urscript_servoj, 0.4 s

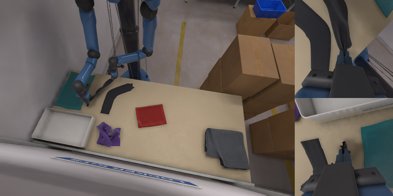R joints 0 20 81 0 -92 0, 589 -216 80, 15 0 -99, 0 -100 0, 5. L joints -49 -5 111 2 -93 -10, 319 -72 82, 12 -20 -97, -86 -51 0, 6. Torso joints 745. Base. Camera 955 367 1186, -41 -7 -91, -18 98 0
servoj([0.0024, 0.3409, 1.4129, 0.0037, -1.6055, -0.0035]) # right
rq_move(242) # right
servoj([-0.8535, -0.0809, 1.9386, 0.0431, -1.6270, -0.1774]) # left
rq_move(240) # left
set_torso([0.745])
set_base([0.000, 0.000, 0.0000])

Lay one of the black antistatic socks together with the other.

servoj([-0.0649, 0.3617, 1.4703, -0.0027, -1.6719, 0.0625]) # right
servoj([-0.7620, -0.1398, 2.0798, 0.0738, -1.6784, -0.2600]) # left
rq_move(241) # left
set_base([0.000, 0.000, -0.0001])
